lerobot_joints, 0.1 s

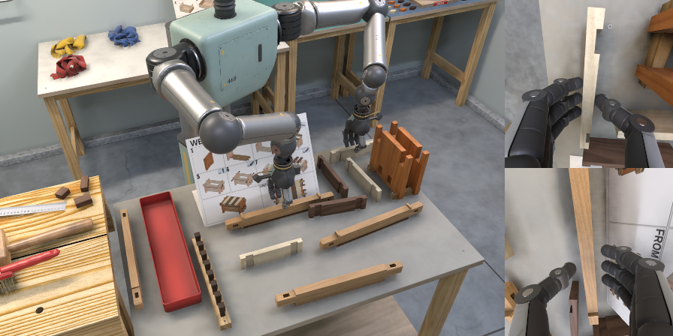R joints 92 18 -116 119 -65 -9 31, 365 -58 931, -3 1 -100, -92 39 3, 34, tips 0 -27 145, 23 25 146, 0 25 146, -23 25 146. L joints 91 73 -123 124 -66 -15 -65, 335 365 906, -5 2 -100, 92 -39 -5, 15, tips 0 17 145, 23 -16 147, 0 -16 147, -23 -16 147. Torso joints 845. Base. Camera 1126 -832 1995, -58 49 -65, 67 74 -3
{"right_j1.pos": 92.1, "right_j2.pos": 18.2, "right_j3.pos": -116.3, "right_j4.pos": 119.4, "right_j5.pos": -65.3, "right_j6.pos": -9.4, "right_j7.pos": 31.5, "right_grip.pos": 27, "right_thumb_x.pos": 0.0, "right_thumb_y.pos": -26.5, "right_thumb_z.pos": 144.5, "right_index_x.pos": 23.0, "right_index_y.pos": 24.7, "right_index_z.pos": 146.5, "right_middle_x.pos": 0.0, "right_middle_y.pos": 24.7, "right_middle_z.pos": 146.4, "right_ring_x.pos": -23.0, "right_ring_y.pos": 24.7, "right_ring_z.pos": 146.4, "left_j1.pos": 91.2, "left_j2.pos": 72.8, "left_j3.pos": -122.6, "left_j4.pos": 124.2, "left_j5.pos": -65.8, "left_j6.pos": -15.4, "left_j7.pos": -65.0, "left_grip.pos": 12, "left_thumb_x.pos": 0.0, "left_thumb_y.pos": 16.6, "left_thumb_z.pos": 144.6, "left_index_x.pos": 23.0, "left_index_y.pos": -16.4, "left_index_z.pos": 146.6, "left_middle_x.pos": 0.0, "left_middle_y.pos": -16.4, "left_middle_z.pos": 146.6, "left_ring_x.pos": -23.0, "left_ring_y.pos": -16.4, "left_ring_z.pos": 146.6, "t1.pos": 845.0, "forward.pos": 0.0, "left.pos": 0.0, "turn_left.pos": 0.0}

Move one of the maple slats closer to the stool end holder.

{"right_j1.pos": 92.1, "right_j2.pos": 18.3, "right_j3.pos": -116.3, "right_j4.pos": 119.4, "right_j5.pos": -65.3, "right_j6.pos": -9.4, "right_j7.pos": 31.5, "right_grip.pos": 27, "right_thumb_x.pos": 0.0, "right_thumb_y.pos": -26.6, "right_thumb_z.pos": 144.4, "right_index_x.pos": 23.0, "right_index_y.pos": 24.8, "right_index_z.pos": 146.4, "right_middle_x.pos": 0.0, "right_middle_y.pos": 24.8, "right_middle_z.pos": 146.4, "right_ring_x.pos": -23.0, "right_ring_y.pos": 24.8, "right_ring_z.pos": 146.4, "left_j1.pos": 93.8, "left_j2.pos": 74.5, "left_j3.pos": -120.9, "left_j4.pos": 127.1, "left_j5.pos": -69.8, "left_j6.pos": -14.2, "left_j7.pos": -63.1, "left_grip.pos": 22, "left_thumb_x.pos": 0.0, "left_thumb_y.pos": 23.5, "left_thumb_z.pos": 144.7, "left_index_x.pos": 23.0, "left_index_y.pos": -21.4, "left_index_z.pos": 146.5, "left_middle_x.pos": 0.0, "left_middle_y.pos": -21.4, "left_middle_z.pos": 146.5, "left_ring_x.pos": -23.0, "left_ring_y.pos": -21.4, "left_ring_z.pos": 146.5, "t1.pos": 845.0, "forward.pos": 0.1, "left.pos": 0.1, "turn_left.pos": 0.0}
